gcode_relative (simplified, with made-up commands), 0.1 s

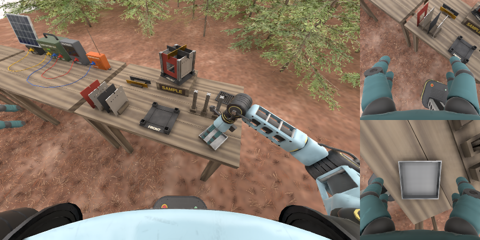R 447 -178 72, 12 12 -99, 67 -74 0, 112, tips 19 -76 125, 19 76 125, -19 76 125, -19 -76 125. L 271 441 381, 58 14 -80, 32 -95 5, 112, tips 19 66 131, 19 -66 131, -19 -66 131, -19 66 131. Base. Camera 126 1 596, 60 0 -80, 1 -100 0

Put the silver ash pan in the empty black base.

T1 G91 G1 X0.1 Y-0.1 Z-1.9
